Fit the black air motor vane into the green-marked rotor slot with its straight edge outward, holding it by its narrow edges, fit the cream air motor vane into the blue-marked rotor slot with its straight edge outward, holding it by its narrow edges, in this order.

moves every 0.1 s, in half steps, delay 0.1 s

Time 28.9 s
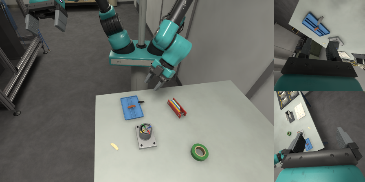C546 R427553368501561421402518512094 L516620372454586480561514422045

L476574503497542474500
L484570502504516487500
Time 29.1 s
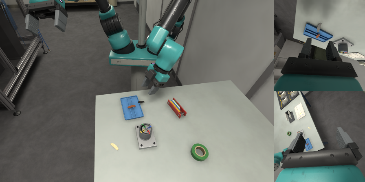C546 R427553368501561421402518512094 L514626372460591485547506412045

L492552503507502495500
L496534502
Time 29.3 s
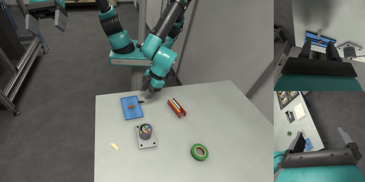C546 R427553368501561421402518512094 L512633373464593489541505409045

L500514500502500500500
hold
